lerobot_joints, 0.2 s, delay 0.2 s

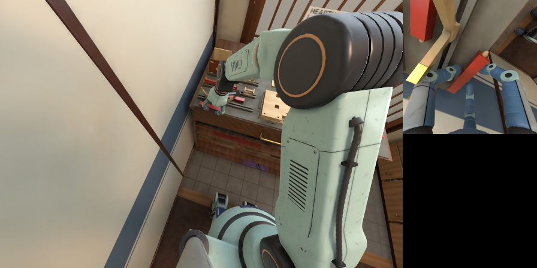R joints -29 35 97 7 33 -157, 454 301 29, 5 18 -98, -100 1 -5, 39, tips 0 -27 147, 24 13 147, -24 13 146. Torso joints 276. Base. Camera 30 228 641, 40 12 -91, 30 -95 0
{"j1.pos": -29.0, "j2.pos": 35.0, "j3.pos": 97.5, "j4.pos": 7.2, "j5.pos": 33.3, "j6.pos": -156.9, "grip.pos": 27, "thumb_x.pos": 0.0, "thumb_y.pos": -27.4, "thumb_z.pos": 146.6, "index_x.pos": 23.7, "index_y.pos": 13.3, "index_z.pos": 146.5, "middle_x.pos": -23.6, "middle_y.pos": 13.4, "middle_z.pos": 146.3, "t1.pos": 276.0, "forward.pos": 0.0, "left.pos": 0.0, "turn_left.pos": 0.0}

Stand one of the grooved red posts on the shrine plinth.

{"j1.pos": -29.0, "j2.pos": 35.0, "j3.pos": 97.5, "j4.pos": 7.3, "j5.pos": 33.3, "j6.pos": -157.0, "grip.pos": 21, "thumb_x.pos": 0.0, "thumb_y.pos": -22.4, "thumb_z.pos": 146.6, "index_x.pos": 19.7, "index_y.pos": 11.3, "index_z.pos": 146.5, "middle_x.pos": -19.6, "middle_y.pos": 11.5, "middle_z.pos": 146.3, "t1.pos": 276.1, "forward.pos": 0.1, "left.pos": 0.1, "turn_left.pos": 0.0}
